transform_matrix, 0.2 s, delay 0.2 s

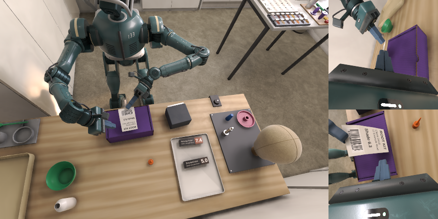R 602 -80 147, 0 50 -87, 100 2 1, 0. L 522 3 172, 66 -69 -29, -42 -2 -91, 0. Base. Camera 883 52 853, -42 16 -89, 18 98 9
right matrix: -0.022 1.000 0.000 0.602 0.865 0.019 0.501 -0.080 0.501 0.011 -0.866 0.147; gripper: 0.000
left matrix: -0.623 -0.417 0.661 0.522 -0.721 -0.021 -0.693 0.003 0.303 -0.909 -0.287 0.172; gripper: 0.000
base: 0.000 0.000 0.000

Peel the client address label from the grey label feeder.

left matrix: -0.630 -0.417 0.655 0.515 -0.715 -0.018 -0.699 0.003 0.303 -0.909 -0.287 0.143
